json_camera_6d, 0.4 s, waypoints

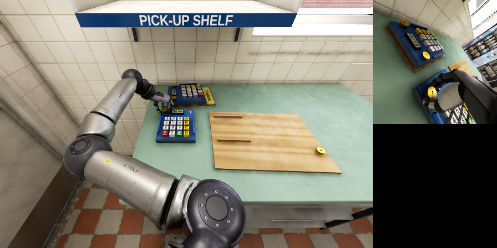R -102 -64 665, -2 69 73, 96 -20 21, 28, tips 13 19 105, 20 60 106, 5 59 105, -9 36 47. Base. Head -67 45. Camera 461, 0 -71 -70
{"arm": {"position": [-0.102, -0.064, 0.665], "rotation": [-0.290, -0.698, 0.655, 0.957, -0.200, 0.210], "gripper": 0.028, "thumb": [0.013, 0.019, 0.105], "index": [0.020, 0.060, 0.106], "middle": [0.005, 0.059, 0.105], "ring": [-0.009, 0.036, 0.047]}, "base": [0.000, 0.000, 0.000], "head": [-1.168, 0.778]}

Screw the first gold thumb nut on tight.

{"arm": {"position": [-0.101, -0.064, 0.663], "rotation": [-0.840, -0.451, 0.303, 0.535, -0.590, 0.605], "gripper": 0.033, "thumb": [0.013, 0.017, 0.105], "index": [0.020, 0.062, 0.106], "middle": [0.005, 0.062, 0.105], "ring": [-0.009, 0.034, 0.054]}, "base": [0.000, 0.000, 0.000], "head": [-1.162, 0.777]}
